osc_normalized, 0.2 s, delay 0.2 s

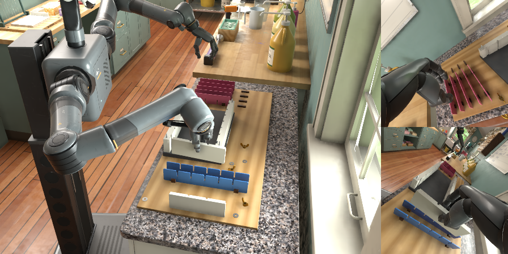R 489 -287 173, 1 7 -100, 21 98 7, 6, tips 17 34 123, 24 56 124, 6 55 124, -13 41 57. L 520 364 215, 0 0 -100, -100 10 0, 39, tips 17 -19 123, 26 -74 125, 6 -74 124, -15 -74 121. Base. Camera 474 -1245 874, -1 84 -55, 100 2 0

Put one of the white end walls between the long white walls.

[-0.025, 0.264, 0.000, 0.003, 0.002, -0.006, 1.00, 0.000, 0.000, 0.000, 0.000, 0.000, 0.000, 0.000, 0.000, 0.000, 0.000, 0.000, 0.000, 0.000, 0.000, 0.000, 0.000, 0.000, 0.000, 0.19, 0.000, 0.000, 0.000, 0.000, 0.000, 0.000, 0.000, 0.000, 0.000, 0.000, 0.000, 0.000, 0.000, 0.000, 0.000]
